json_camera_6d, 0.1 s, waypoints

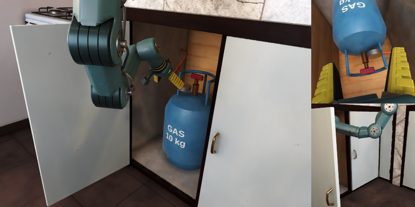R 63 -87 1023, 37 46 81, -80 -30 53, 92. Base. Camera 901, 5 -91 -42
{"arm": {"position": [0.063, -0.087, 1.023], "rotation": [-0.483, 0.837, -0.258, -0.795, -0.296, 0.529], "gripper": 0.092}, "base": [0.000, 0.000, 0.000]}

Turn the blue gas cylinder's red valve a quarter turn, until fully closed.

{"arm": {"position": [0.055, -0.083, 1.011], "rotation": [-0.484, 0.834, -0.266, -0.796, -0.292, 0.531], "gripper": 0.092}, "base": [0.000, 0.000, 0.000]}
